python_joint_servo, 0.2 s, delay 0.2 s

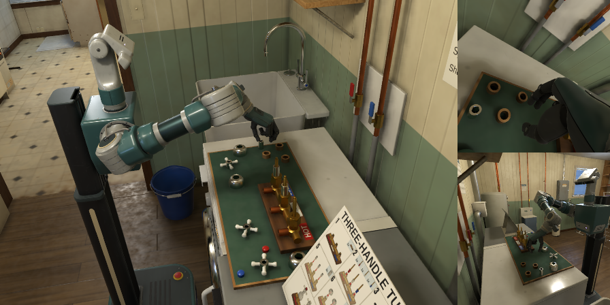R joints 113 7 -112 98 -108 79 -71, 552 89 117, 4 -2 -100, 96 -27 4, 33, tips 15 23 125, 24 71 126, 6 71 125, -10 40 66, -21 39 60. Torso joints 637. Base. Camera 296 -1163 903, 8 83 -55, 99 -13 -6
arm.servo_j([1.978, 0.125, -1.962, 1.705, -1.888, 1.378, -1.245])
arm.gripper.move(0.033)
arm.move_thumb(0.015, 0.023, 0.125)
arm.move_index(0.024, 0.071, 0.126)
arm.move_middle(0.006, 0.071, 0.125)
arm.move_ring(-0.010, 0.040, 0.066)
arm.move_little(-0.021, 0.039, 0.060)
torso.move(0.637)
base.move(0.000, 0.000, 0.000)

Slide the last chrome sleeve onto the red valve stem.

arm.servo_j([1.825, -0.074, -1.911, 1.496, -1.975, 1.409, -1.266])
